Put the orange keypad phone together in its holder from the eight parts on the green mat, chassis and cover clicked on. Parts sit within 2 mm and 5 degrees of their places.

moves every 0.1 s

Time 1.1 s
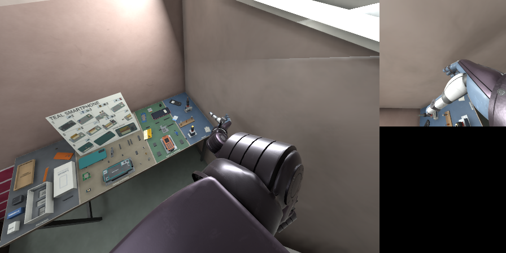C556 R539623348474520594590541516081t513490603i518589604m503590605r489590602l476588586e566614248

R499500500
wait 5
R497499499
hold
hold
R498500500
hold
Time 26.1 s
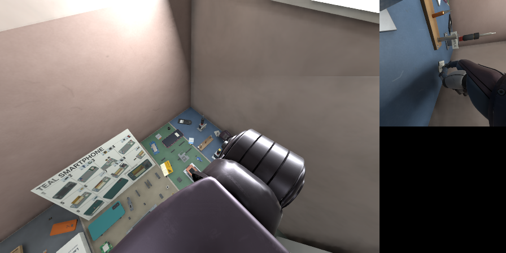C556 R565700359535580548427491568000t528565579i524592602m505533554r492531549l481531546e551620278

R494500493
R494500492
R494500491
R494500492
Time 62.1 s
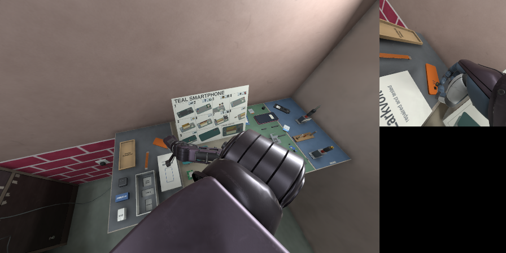C556 R473661322487598515437480575000t514528591i516543592m506538554r492535548l482535543e560613288

R519493476486489486500
R515495482491493491500
R508497490496496496500
hold
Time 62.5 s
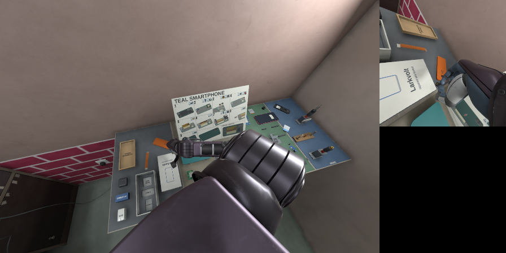C556 R480659314499600500428499569000t514528591i516543592m506538554r492535548l482535543e565607295

R500500499
hold
hold
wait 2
B498495494
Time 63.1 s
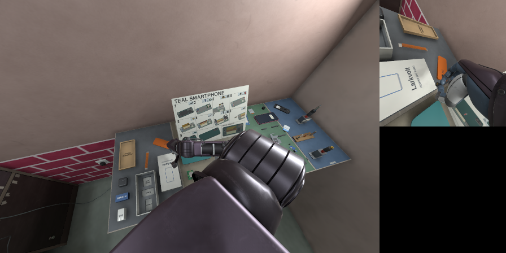C556 R481659314500600500427500568000t514528591i516543592m506538554r492535548l482535543e565607295

B494485483
B490474470
B485465460
B481457450
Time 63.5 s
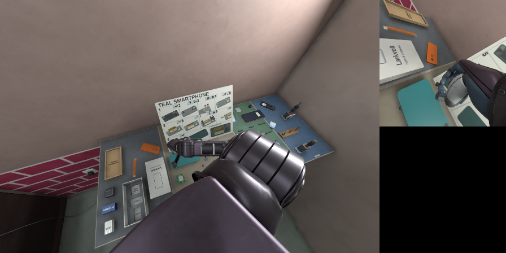C557 R481659314500600500427500569000t514528591i516543592m506538554r492535548l482535543e563607295

B478451443
B476446437
B475443433
B474443432
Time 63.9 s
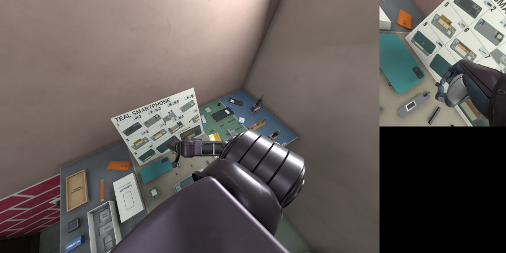C557 R481659314500600500427500568000t514528591i516543592m506538554r492535548l482535543e561607295

B475445434
B477448439
B480453445
B483461455
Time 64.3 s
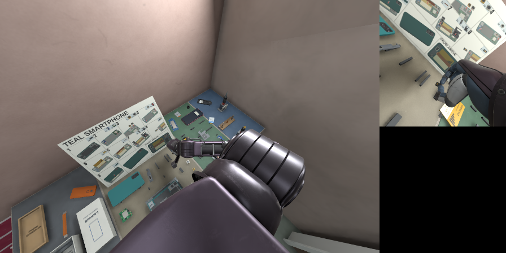C557 R480659313499600500427499568000t514528591i516543592m506538554r492535548l482535543e561607294

B487470464
B491480476
R497500499500500499500 B496490488
R497500499
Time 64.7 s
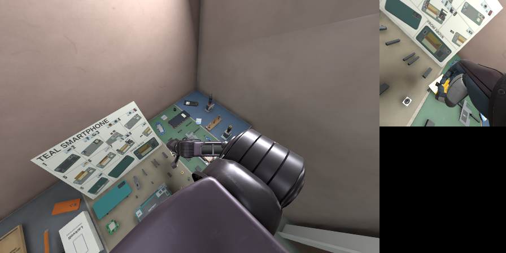C557 R480659313500600500427500568000t514528591i516543592m506538554r492535548l482535543e564607295

hold
hold
hold
hold
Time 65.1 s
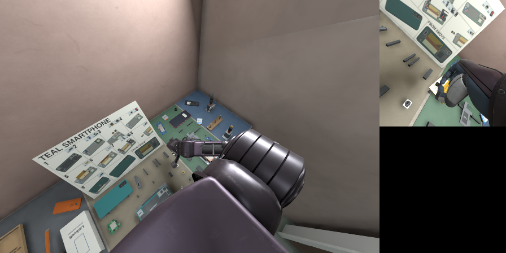C556 R481659314500600500427500568000t514528591i516543592m506538554r492535548l482535543e565607295

hold
hold
hold
R508497503501500501500
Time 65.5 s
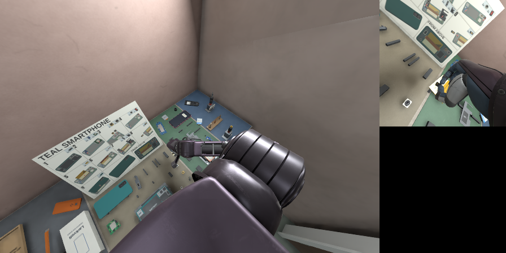C556 R481659314500600500427500568000t514528591i516543592m506538554r492535548l482535543e565607295

R519495507504501503500
R534498512512503507500
R544502515518505510500
R550504516514505506500
